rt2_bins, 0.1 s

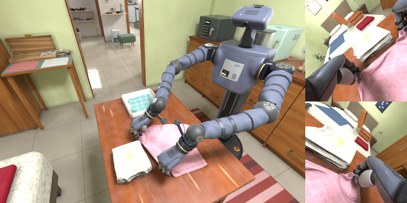R 781 -77 32, 15 -4 -99, 96 -24 15, 0, tips 15 40 125, 22 51 126, 4 47 126, -12 47 122, -28 49 109. L 783 156 50, 5 -1 -100, -97 24 -5, 0, tips 17 -40 125, 22 -54 127, 5 -47 126, -13 -47 122, -28 -49 109. Base. Camera 1035 407 679, -47 -65 -60, -81 59 0

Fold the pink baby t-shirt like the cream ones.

0 127 128 131 129 128 125 254 128 128 128 128 128 128 128 128 128 128 128 128 128 128 128 128 128 128 128 128 126 255 128 128 128 128 128 128 128 128 128 128 128 128 128 128 128 128 128 128
